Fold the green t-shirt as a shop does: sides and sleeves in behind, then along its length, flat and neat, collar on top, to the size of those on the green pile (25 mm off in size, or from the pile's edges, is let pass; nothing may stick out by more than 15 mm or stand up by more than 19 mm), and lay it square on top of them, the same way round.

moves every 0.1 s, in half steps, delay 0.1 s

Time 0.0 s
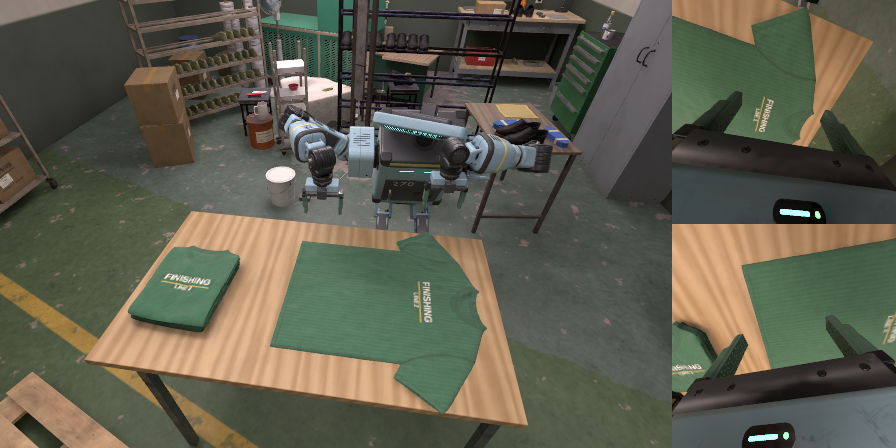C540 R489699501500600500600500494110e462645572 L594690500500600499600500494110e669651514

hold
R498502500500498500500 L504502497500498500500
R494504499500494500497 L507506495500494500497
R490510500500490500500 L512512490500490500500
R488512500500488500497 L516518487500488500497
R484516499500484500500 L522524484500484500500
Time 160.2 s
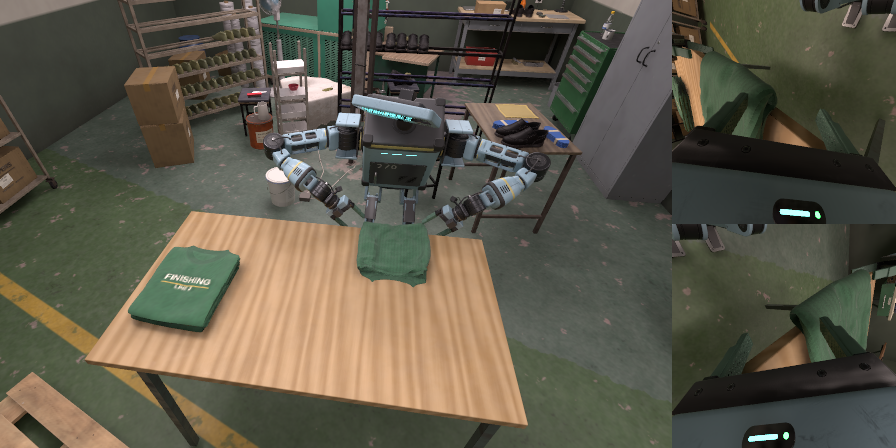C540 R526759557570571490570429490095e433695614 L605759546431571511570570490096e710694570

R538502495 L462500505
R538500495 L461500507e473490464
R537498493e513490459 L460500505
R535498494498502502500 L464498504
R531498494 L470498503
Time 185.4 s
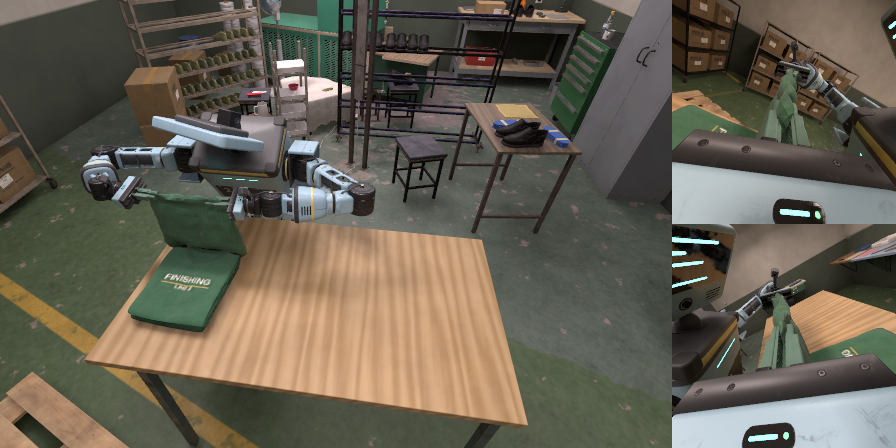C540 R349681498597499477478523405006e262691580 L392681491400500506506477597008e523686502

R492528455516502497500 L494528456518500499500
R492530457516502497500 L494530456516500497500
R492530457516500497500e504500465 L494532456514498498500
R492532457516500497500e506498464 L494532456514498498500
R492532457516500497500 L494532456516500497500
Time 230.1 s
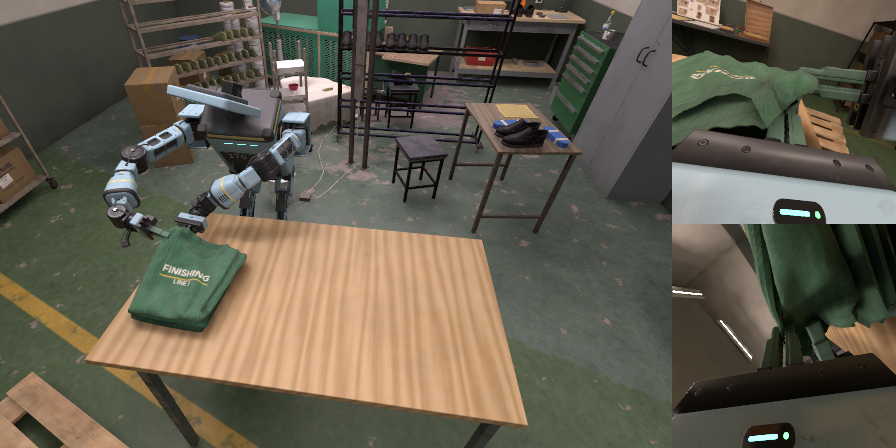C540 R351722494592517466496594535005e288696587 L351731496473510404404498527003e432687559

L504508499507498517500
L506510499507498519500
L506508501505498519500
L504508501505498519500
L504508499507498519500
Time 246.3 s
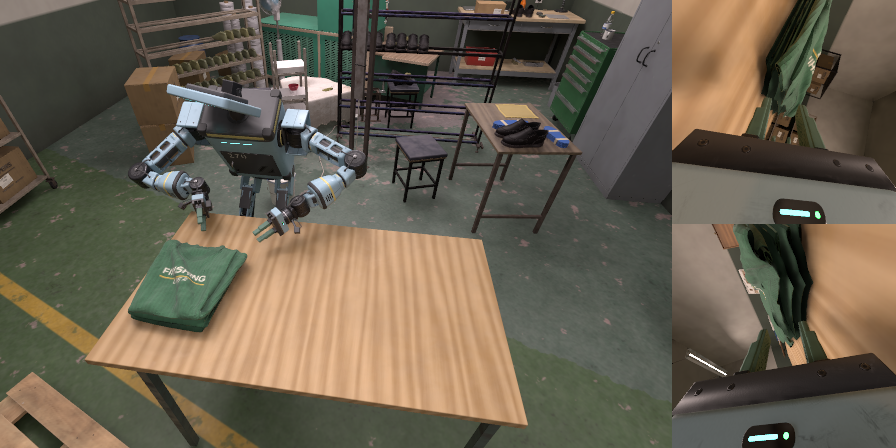C540 R368740528523524406495597523041e278728605 L423739511421526445479404485035e524702588

R579510486500516502500 L519498460502530498500
R579508486500514502500 L515496457502528498500
R575510487502512500500 L510496455502528498500
R567506486500510500500 L505494460500524500500
R555506488500506500500 L500496467500520500500
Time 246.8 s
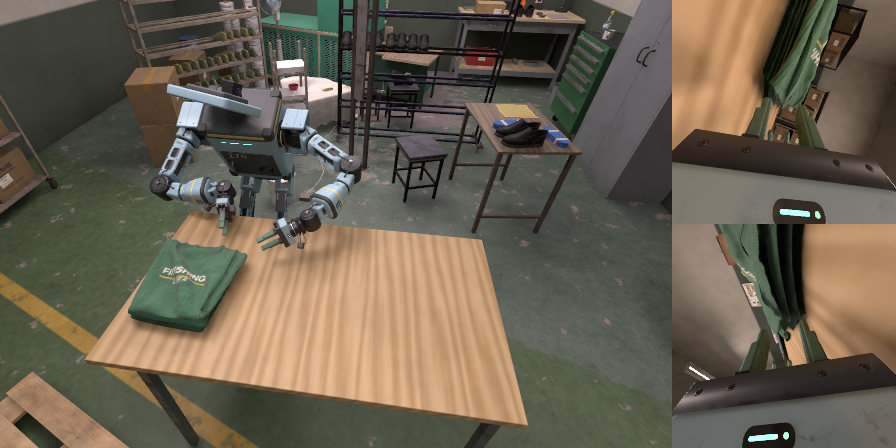C540 R390742524510525404498597524041e305736592 L428738499410529468473404490035e518705582

R541506493500504500500e546500486 L498498476500514500500
R528502495 L497496482500510500500
R514500498
L500500498
hold
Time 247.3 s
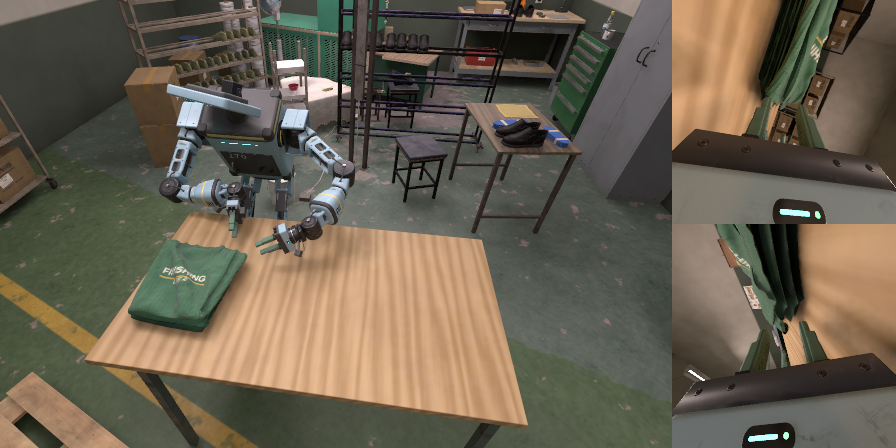C540 R398743523507524403498597524041e317737588 L428737494407529477472404493035e511707575

hold
R503500495500502500500 L500500498
R509502492502502500496
R514502487502504500500 L500500498500502498500
R517504483502506500500 L497500496500504498500
R520504478504506499496 L495498495500504500500
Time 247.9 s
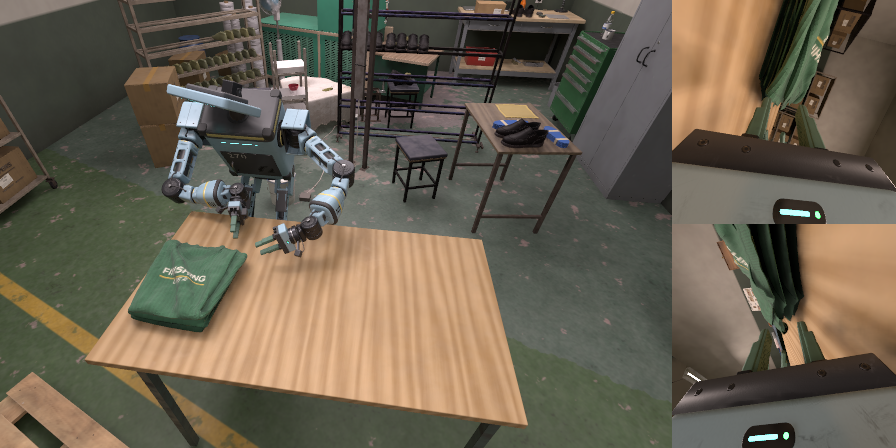C540 R400743520505525403499597525037e320737588 L427737494407529478471404493035e510707575

R522506474504506501500 L495498495500504500500
R521504470504506501496 L493498495500506500500
R518506466504506499500 L491500494500508500500
R514506463504506499495 L488500492500510500500
R509506462504506499500 L490500490500512498500
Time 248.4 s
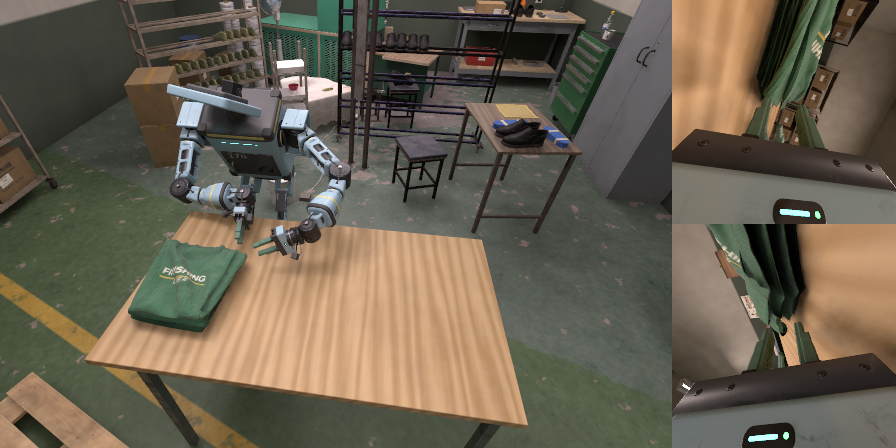C540 R405745512499529404501596529024e330736586 L425737492406529484471404495035e506707572

R505504462504506499500 L488500488502512498500
R504504463502506500500 L484500489502512498500
R501502461 L484500491500512498500
R499500462e513482492 L486500492500508498500
R498500468500500500497 L487500494500506500500
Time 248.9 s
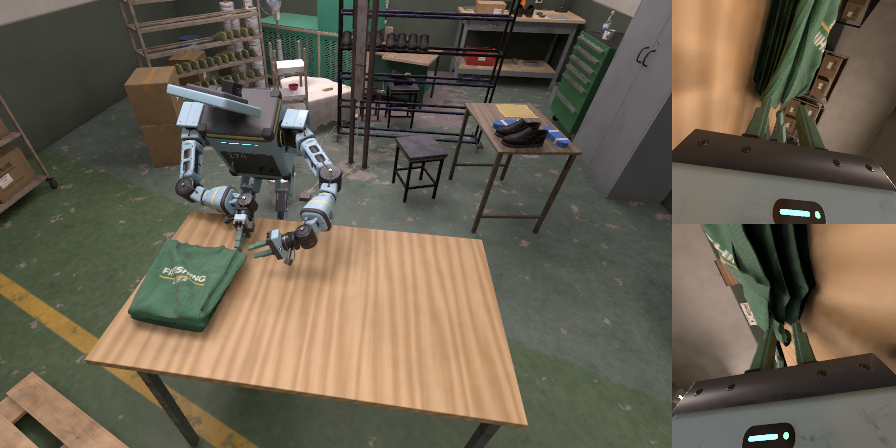C540 R407746501494531405502595531024e338733584 L422737489405531495469405498035e496707566

R499500474 L489500496500504500500
R498502480 L493500497
R498500486 L495500497
L498500498
R500500498
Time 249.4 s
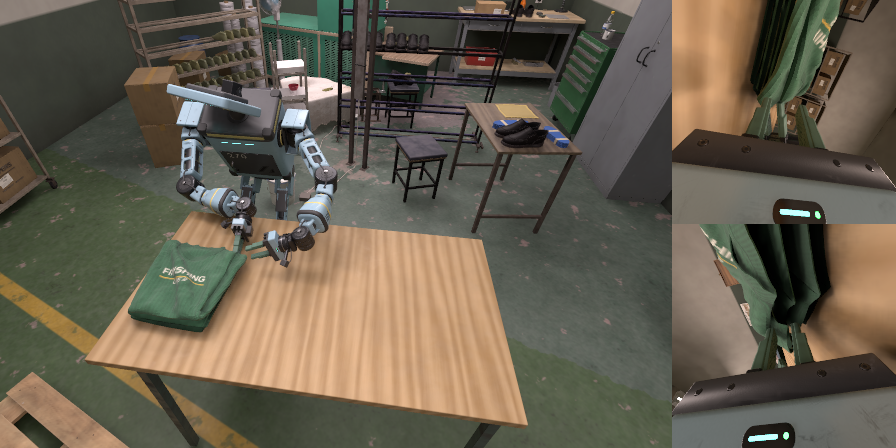C540 R406746496494531405502595531021e340730583 L419737488405531497469405499035e492707563

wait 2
R498498500
R496496499500500500494
R496496499
R498498498500500500494
hold
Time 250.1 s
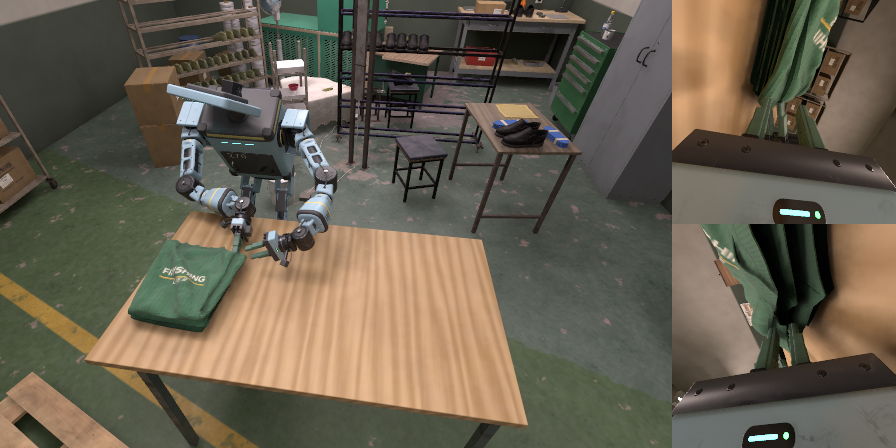C540 R406745495494531405502595531015e339730583 L419737488405531497469405499035e492707563

R498500500500500500496
hold
R500500500500500500497
hold
hold
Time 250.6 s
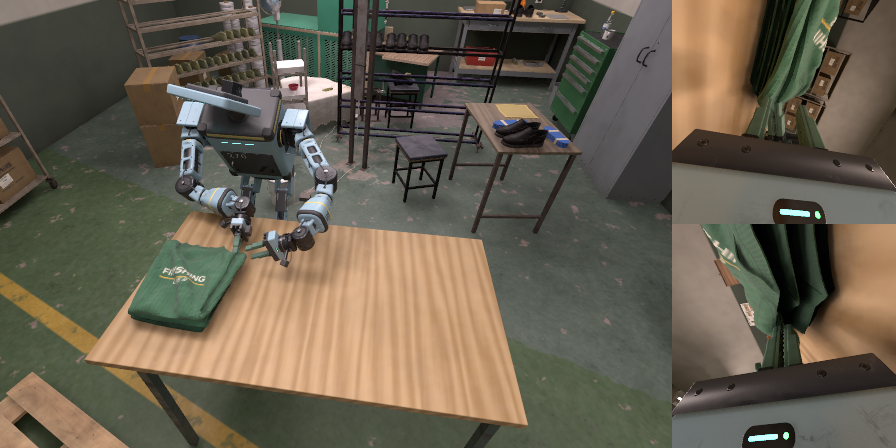C540 R406745495495531405502595531003e339730583 L419737488405531497469405499035e492707563

hold
hold
R500500500500500500504
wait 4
R500502500 L496500499
L491502497
R500502502 L485502495
R501502504 L481504493500502500500
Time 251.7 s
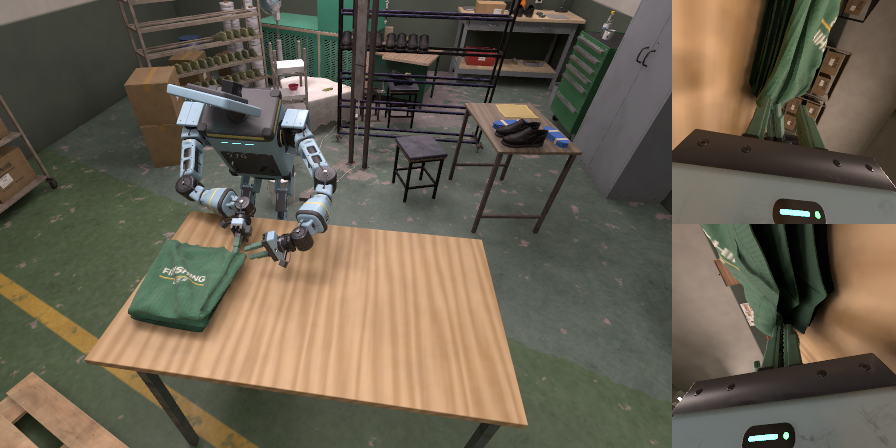C540 R406745495494531405502595531003e339730583 L418737488405531497469405499035e491707563

R501502504 L474504492
R502502502 L472504493
R502502502 L471502495
L471502497
R500502502 L471500497
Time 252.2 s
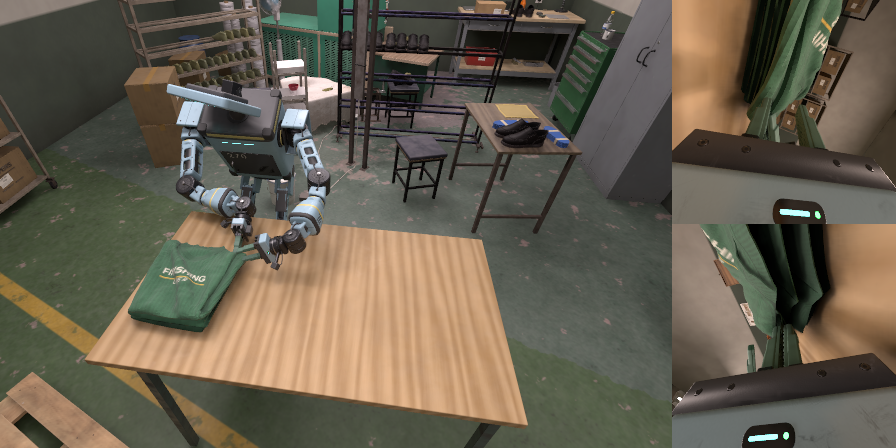C540 R406746496495531405502595531003e339731583 L411738486405531498469405499035e484708561

R500502502 L471500497
L469500497
L469500499
L474500501
R502502500 L478500502
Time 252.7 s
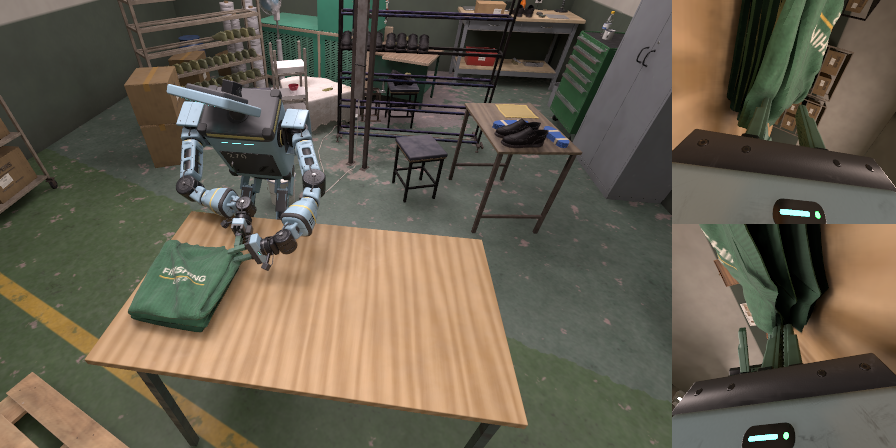C540 R406746497494531405502595531003e339731583 L403738486405531498469405499035e479708559

L482502501
L488502500
L494500501
L498500500
hold
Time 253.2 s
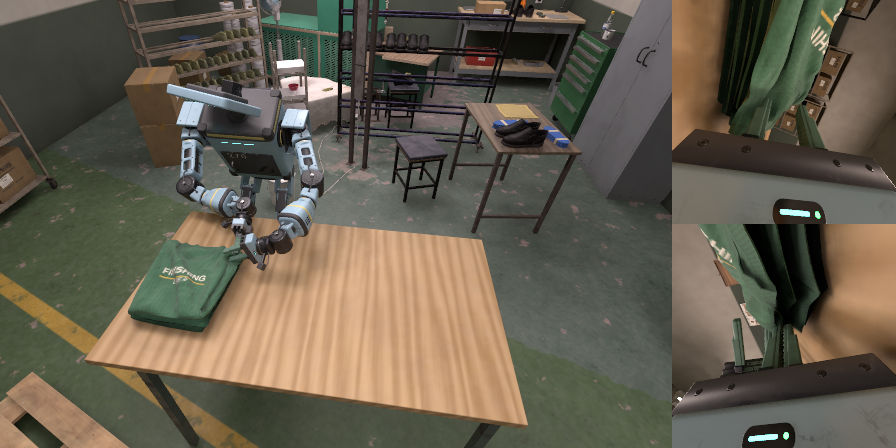C540 R406746496494531405502595531003e339731583 L399738486405531498469405499035e478708559

hold
L498500500497500496500
L498500500497500492500
L498500500496498487500
L498502500494498479500
L496502501493500473500
